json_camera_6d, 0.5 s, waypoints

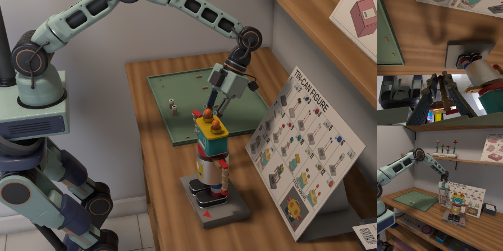R 44 9 1599, -43 88 20, 55 43 -71, 17. Base. Camera 1012, -4 -84 -54
{"arm": {"position": [0.044, 0.009, 1.599], "rotation": [0.714, 0.199, 0.671, 0.551, 0.432, -0.714], "gripper": 0.017}, "base": [0.000, 0.000, 0.000]}

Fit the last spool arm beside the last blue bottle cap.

{"arm": {"position": [0.049, 0.047, 1.558], "rotation": [0.674, 0.422, 0.606, 0.399, 0.482, -0.780], "gripper": 0.000}, "base": [0.000, 0.000, 0.000]}
